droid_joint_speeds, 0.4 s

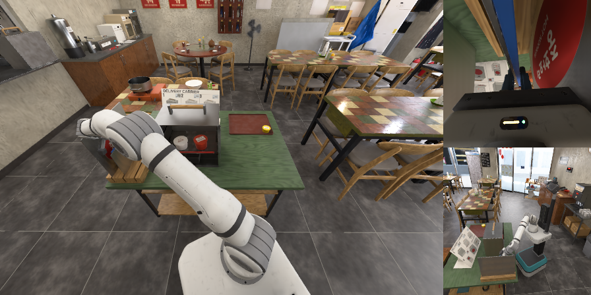R joints -34 49 65 -48 50 -92, 762 326 198, 63 -26 -73, 42 90 5, 12. Torso joints 479. Base. Head -25 45. Camera -2 116 713, 64 -30 -71, -42 -91 0

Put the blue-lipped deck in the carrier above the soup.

[0.00, -0.08, -0.05, 0.09, 0.09, -0.13, 1.00, 0.000, 0.000, 0.000, 0.000, 0.00, 0.00]
